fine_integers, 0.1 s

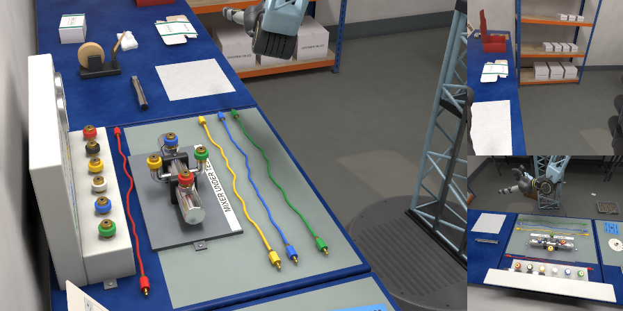R 493 -277 1069, -37 -92 -14, -93 36 5, 152, tips 0 -92 176, 30 90 178, 0 90 178, -30 90 178. Base. Camera 1119 957 1574, -33 -75 -57, -91 40 0
49295,-27669,106877,10414,-14563,8371,15230,0,-9233,17606,3034,9011,17824,0,9011,17824,-3034,9011,17824,0,0,0

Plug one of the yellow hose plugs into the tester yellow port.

49295,-27669,106877,10414,-14563,8371,15230,0,-9233,17606,3034,9011,17824,0,9011,17824,-3034,9011,17824,0,0,0
